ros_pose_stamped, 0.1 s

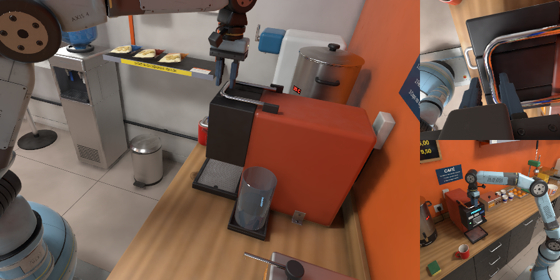R 688 419 1270, 0 0 -100, 100 0 0, 30. Camera 846 -251 1542, -22 79 -57, 95 32 7
pose: {position: {x: 0.6881, y: 0.4194, z: 1.2705}, orientation: {x: -0.707, y: -0.707, z: 0.000, w: 0.001}}
gripper: {position: 0.0298}

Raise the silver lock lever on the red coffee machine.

pose: {position: {x: 0.6890, y: 0.4194, z: 1.2580}, orientation: {x: -0.707, y: -0.707, z: -0.001, w: 0.000}}
